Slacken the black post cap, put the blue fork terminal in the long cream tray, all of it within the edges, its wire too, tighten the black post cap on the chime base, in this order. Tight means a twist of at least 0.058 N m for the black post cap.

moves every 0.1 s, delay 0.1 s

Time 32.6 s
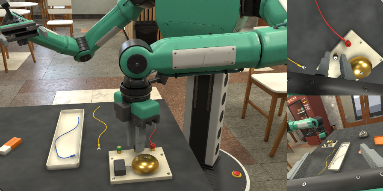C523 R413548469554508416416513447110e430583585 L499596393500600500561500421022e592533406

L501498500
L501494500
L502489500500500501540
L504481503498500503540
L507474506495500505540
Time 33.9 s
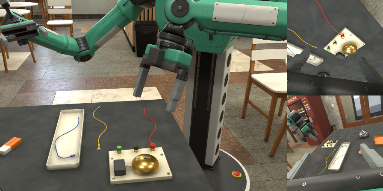C523 R413548469554508416416513447110e430583585 L509569403470590470562495422110e618524403

L504493503498500503500
hold
hold
hold
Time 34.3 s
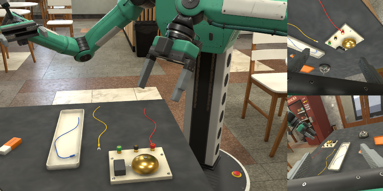C523 R413548469554508416416513447110e430583585 L511566404464587466562495422110e622523403

hold
hold
hold
hold
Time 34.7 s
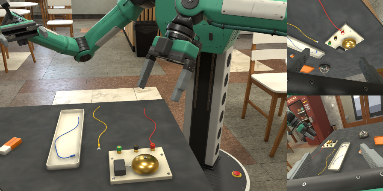C523 R413548469554508416416513447110e430583585 L511566404464587466562495422110e622523403

hold
hold
hold
hold
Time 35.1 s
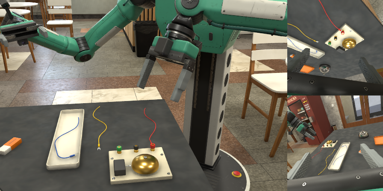C523 R413548469554508416416513447110e430583585 L511566404464587466562495422110e622523403

done
